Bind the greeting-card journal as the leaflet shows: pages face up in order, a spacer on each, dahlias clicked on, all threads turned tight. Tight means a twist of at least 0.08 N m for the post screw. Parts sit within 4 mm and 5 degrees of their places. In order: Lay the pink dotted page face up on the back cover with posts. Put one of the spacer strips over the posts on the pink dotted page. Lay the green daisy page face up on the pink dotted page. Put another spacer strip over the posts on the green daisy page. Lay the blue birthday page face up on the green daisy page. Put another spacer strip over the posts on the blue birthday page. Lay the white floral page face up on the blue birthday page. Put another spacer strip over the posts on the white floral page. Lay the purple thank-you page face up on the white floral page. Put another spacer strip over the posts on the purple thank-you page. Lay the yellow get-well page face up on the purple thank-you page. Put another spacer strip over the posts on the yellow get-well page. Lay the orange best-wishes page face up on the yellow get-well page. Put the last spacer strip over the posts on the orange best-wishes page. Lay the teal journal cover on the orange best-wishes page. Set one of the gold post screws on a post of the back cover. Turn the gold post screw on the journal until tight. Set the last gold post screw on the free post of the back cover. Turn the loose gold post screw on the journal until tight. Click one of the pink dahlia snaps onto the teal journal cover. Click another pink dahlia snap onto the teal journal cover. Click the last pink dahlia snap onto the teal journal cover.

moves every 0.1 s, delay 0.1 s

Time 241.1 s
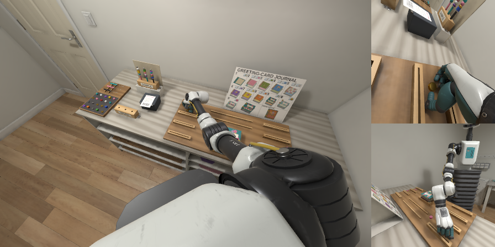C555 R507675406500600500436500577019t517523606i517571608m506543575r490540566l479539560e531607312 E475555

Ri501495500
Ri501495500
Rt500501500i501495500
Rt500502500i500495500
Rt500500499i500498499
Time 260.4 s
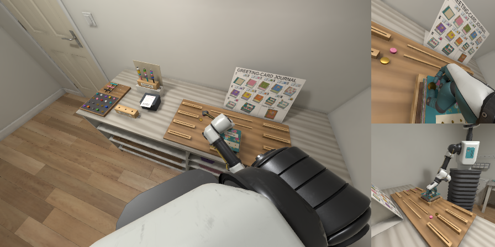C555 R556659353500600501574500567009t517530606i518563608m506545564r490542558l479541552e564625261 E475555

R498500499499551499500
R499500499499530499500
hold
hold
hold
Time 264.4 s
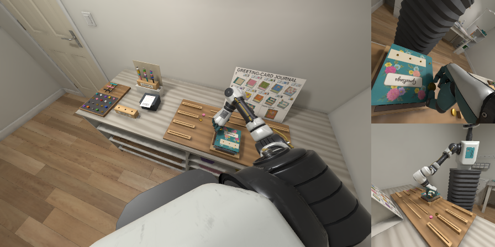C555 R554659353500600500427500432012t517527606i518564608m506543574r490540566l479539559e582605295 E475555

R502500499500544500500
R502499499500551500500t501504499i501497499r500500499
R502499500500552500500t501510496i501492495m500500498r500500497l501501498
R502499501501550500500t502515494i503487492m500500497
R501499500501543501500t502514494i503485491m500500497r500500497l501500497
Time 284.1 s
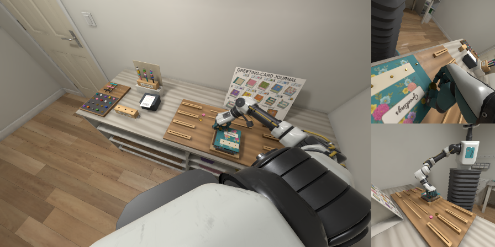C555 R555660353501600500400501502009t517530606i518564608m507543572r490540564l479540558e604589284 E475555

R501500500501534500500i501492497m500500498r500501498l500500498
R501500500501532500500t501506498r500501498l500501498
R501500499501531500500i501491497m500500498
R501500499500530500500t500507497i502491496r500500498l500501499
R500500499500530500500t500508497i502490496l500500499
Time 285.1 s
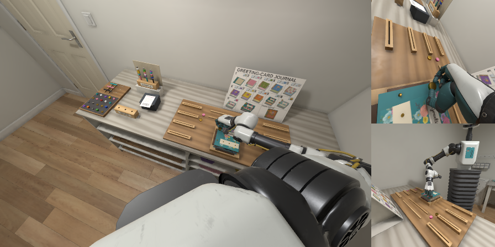C555 R555659353500600500458500591009t518530606i518564608m507544566r490542559l478541554e608589267 E475555

R500500498501559499500t500512495i502487493m500500499r500500499l501501499
R500500498500562499500
R499501499499563499500t500513494i502486492m500500498r500500498l500501499
R499501499499563499500
R499501499500563499500t500514493i502485491r500501498l500500499
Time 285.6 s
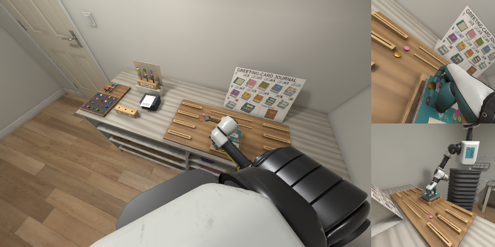C555 R556659353500600500551500586009t519530606i519563608m507545565r490542558l479542553e575621257 E475555

R499500499500563499500
R498500499500557499500
R499500499499538499500
hold
hold
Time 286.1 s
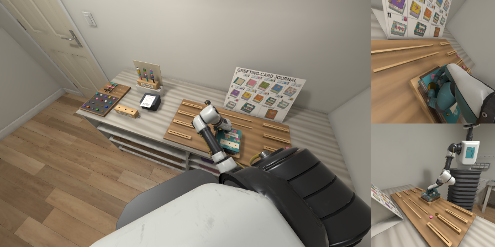C555 R556659352500600501599499511009t518530606i519563608m507544564r490543556l478542552e550627272 E475555

R500500500500500500500
hold
Rt500514494m500501499l500500499
R500500500500497500500t500507497i501492496m500500499
R500499500500493500500t500499500i500500501m500499500l500500501
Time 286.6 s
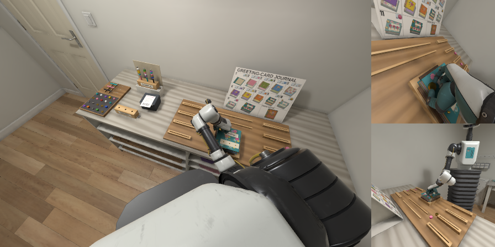C555 R556659352500600501600500507009t518530606i519563608m507545563r490543556l478542551e549627273 E475555

R501499500500480500500t500497500i500502500m500499501l500500501
R501499500500462500500t500497500i500503500
R501499500500448500500
R501498500500441500500
R501498501500440500500
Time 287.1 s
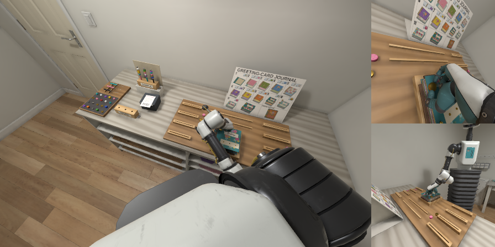C555 R556660352500600500583500556013t518527606i519566608m507544564r490543556l478542552e557627264 E475555

R500498501501440500500
R499498502501440500500
R498498501500440501500
R497498501500441501500i499501500m500500504r500499502l500500501
R496498501500441501500t499500500m500500506r500498506l501498505
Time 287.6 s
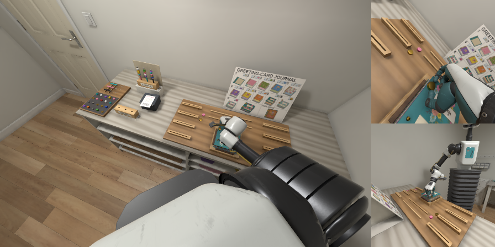C555 R556660353501600500500500600013t518527606i519566608m507544564r490543556l478542552e592609258 E475555

R496498501500447501500m500500506r500499504l501499503
R497497502500458501500m500500505
R497497502500466501500r500500502l500500502
R498498501500469501500l500500502
R498498501500469500500
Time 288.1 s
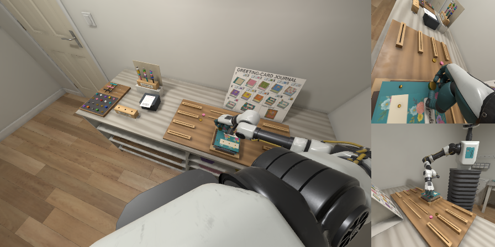C555 R555660353501600500432500574014t517527606i518567608m507544572r490541562l478540556e612580273 E475555

R499498501500470500500m500500501r500500502l500500502
R498498500500471500500r500500502
R497498499499471500500m499500502r500500502
R497498499499465500500l501499501
R496498499499458500500r500499501
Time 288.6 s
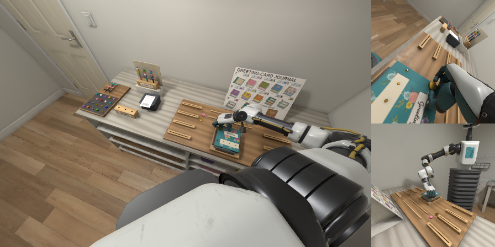C555 R555660353501600500406501534014t517527606i518567608m506544574r490541565l478540559e610577281 E475555

R496498499500459501500r500499501
R496498499500473501500
hold
hold
hold
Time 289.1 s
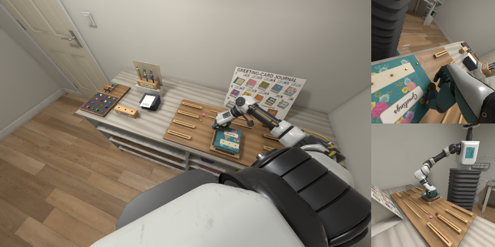C555 R554659353500600501401500489014t517527606i518567608m506544574r490540566l479539559e601591285 E475555

hold
hold
R500500500
hold
hold
hold
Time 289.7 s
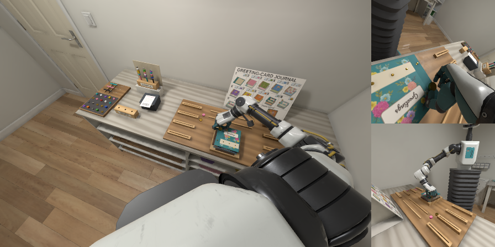C555 R555660353500600500401500490014t517527606i518567608m506544574r490540566l479539559e601592285 E475555

R499499499500508500500t500505500i500494500
R499500499499517500500
R500500499500526500500i500494500
R501499500500531499500t501501499i501497498
R501499500500533499500t501507497i502491495m500500497r500500498l500500498
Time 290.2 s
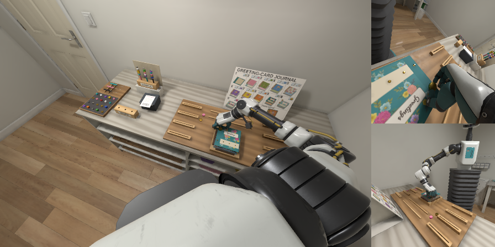C555 R555660353500600500400500508010t517529607i517564609m506544574r490540566l479539559e605587283 E475555

R501500500500534500500t502512494i503486492r500500497
R501500500501533500500t502513494i503485492m501500497r500500497l501500497
R500499499501531500500t502514493i503483491m501500497r500500497
R500499499501531500500m500500497r500500497l501501498
R499500499500531500500t501514493m500500497r500500497l500501498
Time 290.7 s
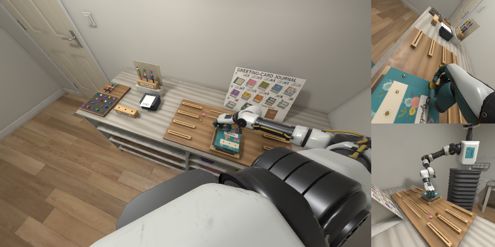C555 R555660353501600500419501558009t518531606i520564608m507544571r490540562l479539556e612576278 E475555

R499500498500532500500m500500497r500500497l500500498
R500500498500533500500m500500497l500500498
R500500499501533499500t504515493m500500497r500501497l500501498
R500500499501533499500
R500500499500533499500m500501498l500501498
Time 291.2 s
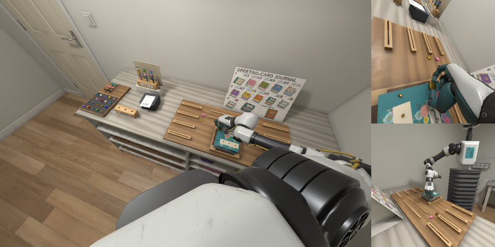C555 R555660353500600500458500591008t515531606i522564609m506544566r490540558l479540553e608589267 E475555

R500500499500533500500t506514493m500501498r499501499
R500500500500533499500
R499500500500533499500
R499500500500527499500t507514493r500502499l500501500
R499499501500499500500
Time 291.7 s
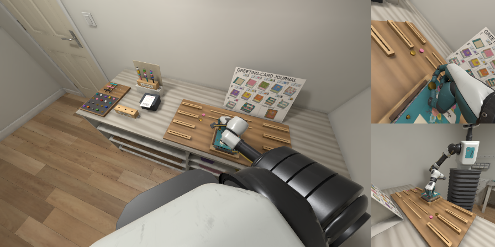C555 R556660353500600500510500600008t514531606i523563608m506545563r490542556l478541551e592609257 E475555

Rt510515492
hold
hold
hold
hold
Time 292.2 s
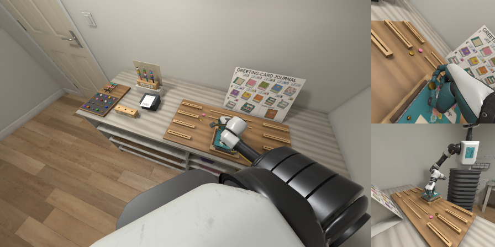C555 R556660353500600500508500600008t515531606i523563609m506545563r490543556l478542551e593608258 E475555

Rt507511495i498487492
Rt502503499i499496499
Rt500499500i500501500
Rt500496501i501503500
Rt499494501i501506500m500500501
Rt501492500i498508499m500499505r500499502l500500503
Rt502495499i496505499m500500506r500498506l501498505
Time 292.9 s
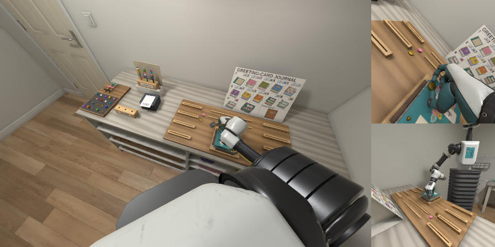C555 R556660353500600500509500600014t514527607i523566609m506545563r490543556l478542551e593609258 E475555

Rt502499499m500500506r500498504l501497506
R498496500i497499500m500500506r500498506l500499503
R498485500t501501500i498499500m500499505r500499505l500500502
R497474502500502500500l500500502
R492467509501509502500l501499502
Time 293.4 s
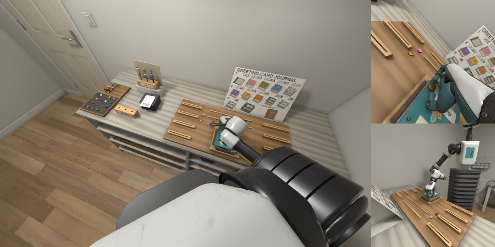C555 R556658353500600500509500600019t516523606i518571608m506544573r490540564l478540557e594608258 E475555

R487471518501517504500r500500501
R481483526501524505500
R478498528500527504500l500500501
R475507528499528504500
R474512529498530502500
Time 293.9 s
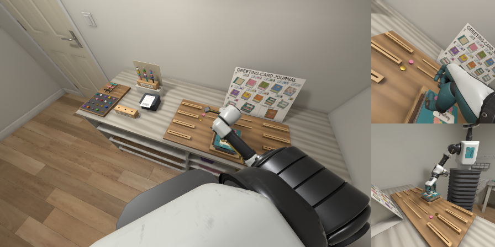C555 R550648361494600503536500593018t517524606i517570608m506543574r490540566l479539559e578618266 E475555

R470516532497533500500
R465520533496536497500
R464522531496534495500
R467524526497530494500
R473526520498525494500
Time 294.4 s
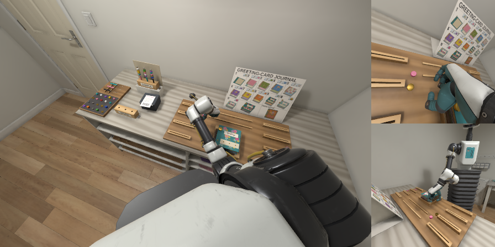C555 R537656376495600501579503561018t517523606i517570608m506543574r490540566l478539560e538625283 E475555

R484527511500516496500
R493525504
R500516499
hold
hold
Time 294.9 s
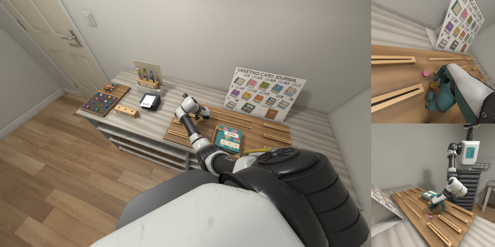C555 R530669382501600500591500541018t517523606i517570608m506543574r490540566l478539560e525620293 E475555

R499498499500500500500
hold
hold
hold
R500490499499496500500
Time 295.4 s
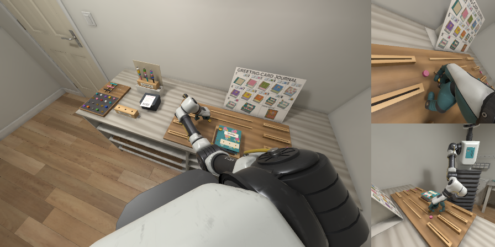C555 R530669382500600500591500541018t517523606i517570608m506543574r490540566l478539560e525620293 E475555

R501483500497490501500
R503480502495479502500
R505484504492469503500
R506489505490459504500
R507493505490453505500
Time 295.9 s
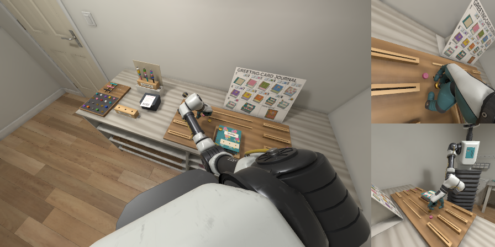C555 R531663383499600491575507566018t517523606i517570608m506543574r490540566l478539560e530621292 E475555

R507496504491451505500
R508497503493450505500
R508497502494449505500
R508498500495449506500
R508498499497449506500
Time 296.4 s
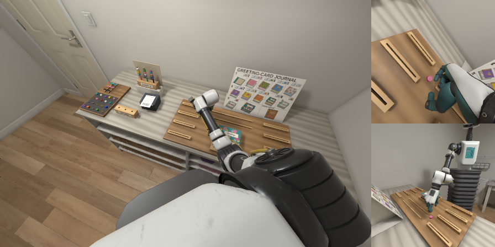C555 R535662384504598478503522598018t517523606i517570608m506543574r490540566l478539560e547620293 E475555

R509498497499449507500
R509498496501450508500
R510498494502450508500
R511499493504450509500
R511499492506452510500
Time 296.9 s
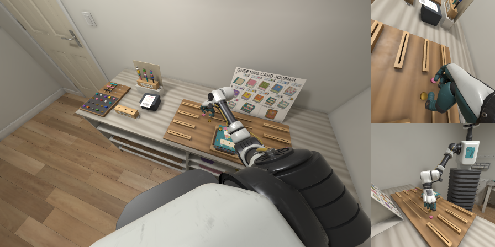C555 R539662383510598485427518566018t517523606i517570608m506543574r490540566l478539560e564614297 E475555

R511501491507455511500
R510504491508460511500
R506512493506473508500
R503519495503486504500
R500516497
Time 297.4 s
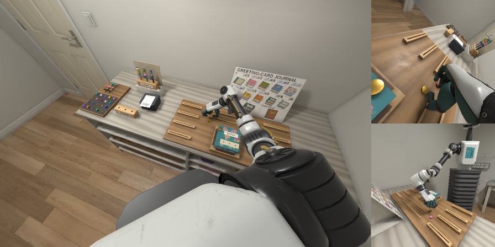C555 R543665381501600500401501512018t517523606i517570608m506543574r490540566l478539560e571607302 E475555

R499507499500499500500
R500500499
R500498499
hold
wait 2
R500497499
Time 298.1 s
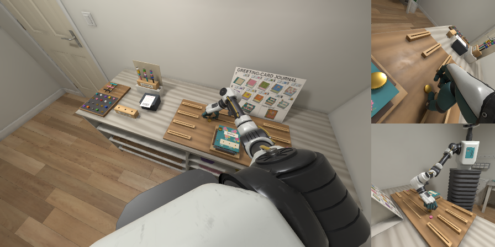C555 R544669380500600500400500510018t517523606i517570608m506543574r490540566l478539560e569607303 E475555

hold
hold
hold
R499506499
R500513499
R499517499
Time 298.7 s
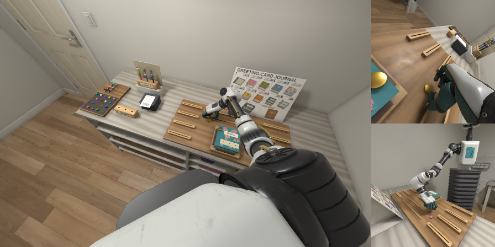C555 R544669380500600500400500510018t517523606i517570608m506543574r490540566l478539560e569607303 E475555

R499515500
R499509499
hold
hold
hold
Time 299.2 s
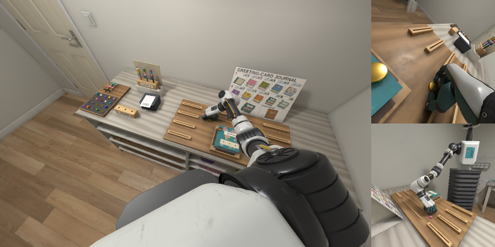C555 R544675380500600500400500510018t517523606i517570608m506543574r490540566l478539560e565608304 E475555

Rt500505500i500495500
R500498499501500501500
Ri500495500
Rt501502500i501495500
Ri501495500
Rt500499500i500499500
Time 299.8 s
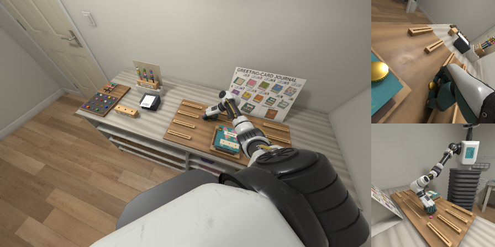C555 R544675381499600501400499510011t517528607i518565608m506543574r490540566l478539560e566608304 E475555

Rt500501498i500497498r500500499l500500499
R499497498t500505497i501494496m500500497r500500497l501500497
R499489498t501508497i502492496
R499480498m500500497r500500497l501501497
R499472498500498500500t500509497i501490497m500500497r500500497l501500497
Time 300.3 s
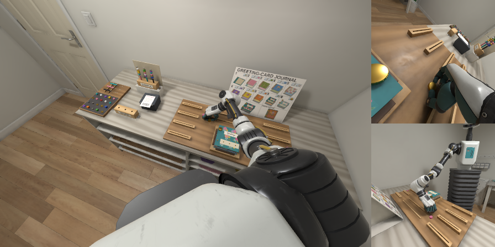C555 R544673380499600501400499510009t518529606i518563607m506543571r490540563l479539557e566608304 E475555

R497470496500495500500i501490496m500500497l500500498
R491469489501485500500t500509496m500500497r500500497l500500498
R484471481502476500500m500500497l500500498
R480477475501470499500m500500497r500501497l500501498
R480484474500470499500
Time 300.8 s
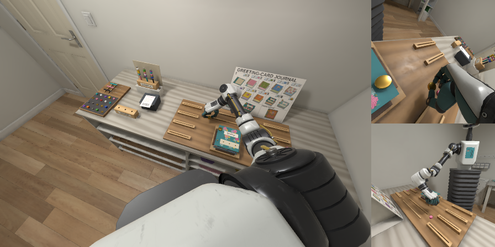C555 R540660376500600502401500488009t517529607i518563608m506544567r490540559l479540553e570607302 E475555

R487491482500479499500m500501497l500501498
R494496491r500501499
hold
hold
Rr499501499l500501499
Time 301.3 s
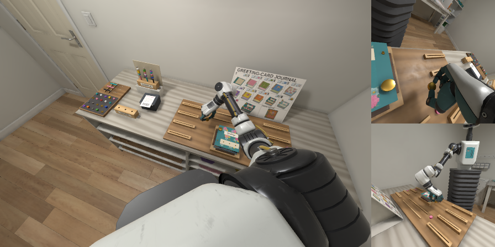C555 R536658370500600503406501465009t518529607i518563608m507544563r490541557l478541551e567608303 E475555

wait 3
R499498499
hold
hold
B497503500
B488510500
B477519500
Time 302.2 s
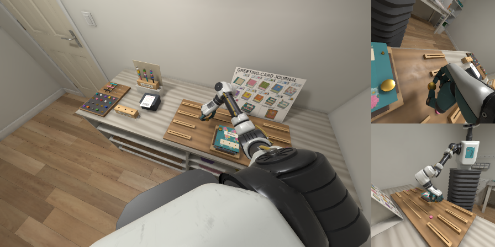C555 R536658370500600502406501465009t518529607i518563608m507544563r490542556l478542551e567608302 E475555

B470525501
B470525501
B476520500
R500501503 B487510500
hold
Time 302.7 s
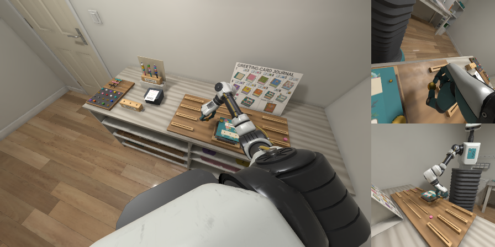C555 R536657371500600503406502465009t518529607i518563608m507544563r490542556l478542551e568609305 E475555

hold
hold
hold
hold
hold
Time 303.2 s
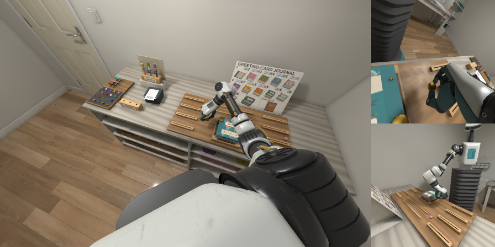C555 R536658370500600502406501465009t518529607i518563608m507544563r490542556l478542551e567608301 E475555

hold
hold
hold
hold
hold
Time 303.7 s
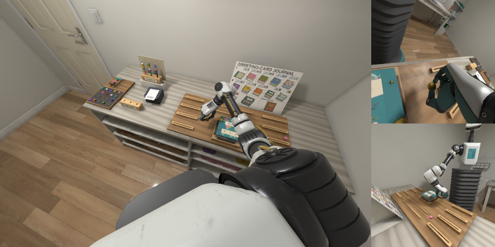C555 R536658370500600502406501465009t518529607i518563608m507544563r490542556l478542551e567608303 E475555

R507492490500496500500
R516486480500492500500
R527480469500486500500
R532478463499482500500
R533483463498481500500
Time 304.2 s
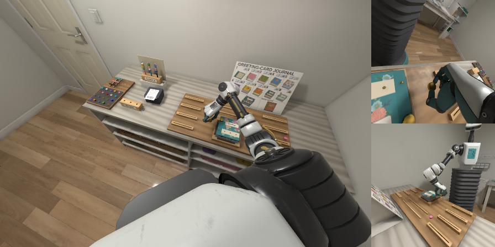C555 R541654364500600503410501457009t518529607i518563608m507544563r490542556l478542551e575606299 E475555

R529493467498482500500
R519508478498488500500
R508517489
R501515497
hold
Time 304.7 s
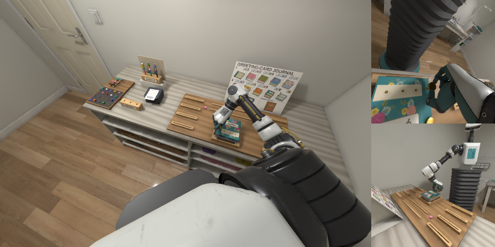C555 R552654352500600501422500437009t518529607i518563608m507544563r490542556l478542551e587602294 E475555

hold
hold
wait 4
R500499500
hold
hold
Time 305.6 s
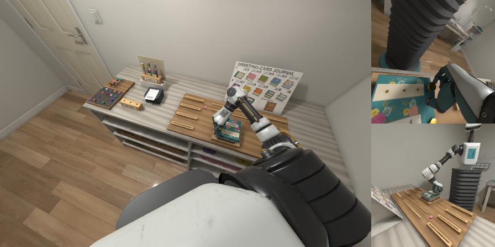C555 R552655352500600500422500437009t518529607i518563608m507544563r490542556l478542551e586603293 E475555

R499498499500499500500
hold
R498499499
R498502499
R498504499
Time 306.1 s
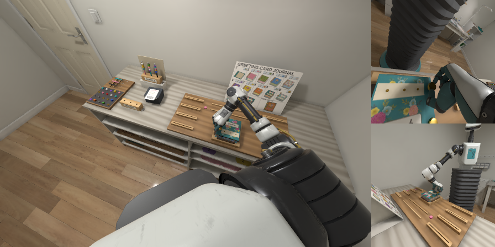C555 R552656352500600500423500436009t518529607i518563608m507544563r490542556l478542551e586603294 E475555

R498504499
R498503500
R499503500
R499503499
R499503499
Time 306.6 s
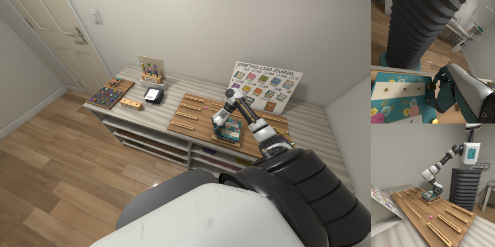C555 R552658352500600500423500436009t517529607i518563608m507544563r490542556l478542551e584604294 E475555

R499502499500506499500
R500500500500517500500
R501500500500531500500
R501501500500543500500
R502501500500549500500
